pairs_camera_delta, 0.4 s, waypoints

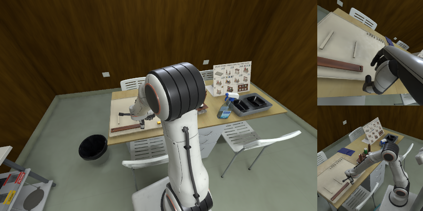R -102 125 914, 1 73 69, 15 -68 72, 24, tips 24 34 155, 24 98 156, 9 62 106, -14 57 94, -30 56 84. Base. Head -24 43. Camera 794, 0 -73 -69

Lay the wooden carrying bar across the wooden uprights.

position x=-133 y=+22 z=+21 rotation rx=-0.1 ry=-16.2 rz=-14.2 grip=+1 thumb thumb_x=+0 thumb_y=+0 thumb_z=+0 index index_x=+0 index_y=+0 index_z=+0 middle middle_x=-1 middle_y=+0 middle_z=+0 ring ring_x=+0 ring_y=+0 ring_z=+0 little little_x=+0 little_y=+0 little_z=+0 | base forward=+0 left=+0 turn_left=+0.0 | head pan=-0.1 tilt=+0.0
